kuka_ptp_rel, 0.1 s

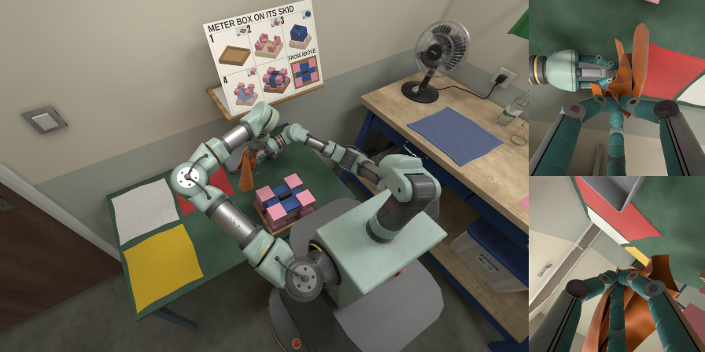R joints 57 16 -50 72 122 -65 -141, 604 80 133, 9 94 -33, -98 3 -18, 2, tips 0 -9 149, 7 6 149, -7 5 149. L joints 108 26 -85 104 -131 115 171, 537 86 280, 37 0 -93, -62 75 -25, 1, tips 0 11 145, 5 -3 143, -6 -4 143. Torso joints 322. Base. Camera -51 368 993, 51 -29 -81, -50 -87 0

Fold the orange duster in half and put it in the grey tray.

R: GRIP(0.0)
R: SET_thumb({thumb_x 0.0, thumb_y 6.7, thumb_z -2.9})
R: SET_index({index_x -8.0, index_y -4.5, index_z -4.9})
R: SET_middle({middle_x 4.8, middle_y -3.2, middle_z -4.2})
L: GRIP(17.2)
